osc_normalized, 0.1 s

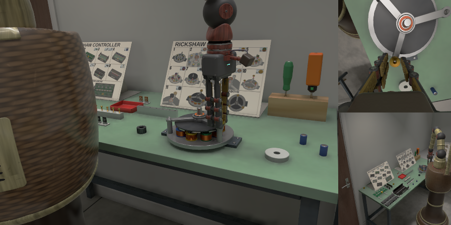R 74 -508 93, 0 0 -100, 65 -76 0, 33. Base. Camera -624 -291 361, 94 -10 -32, -13 -99 -5

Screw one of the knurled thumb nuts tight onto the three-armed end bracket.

[0.005, 0.001, -0.005, -0.013, -0.001, 0.052, 0.73, 0.000, 0.000, 0.000]
